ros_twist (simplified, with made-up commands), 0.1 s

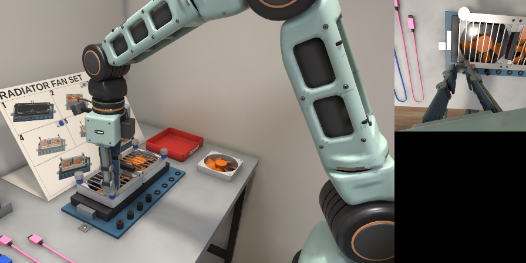R 508 98 106, 0 0 -100, 48 -88 0, 20. Base. Camera 54 441 505, 51 -75 -42, -80 -59 9

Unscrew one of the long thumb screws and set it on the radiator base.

twist: {linear: {x: 0.000, y: 0.000, z: 0.000}, angular: {x: -0.01, y: 0.00, z: 2.11}}
gripper: {position: 0.012}
cmd_vel: {linear: {x: 0.000, y: 0.000}, angular: {z: 0.00}}
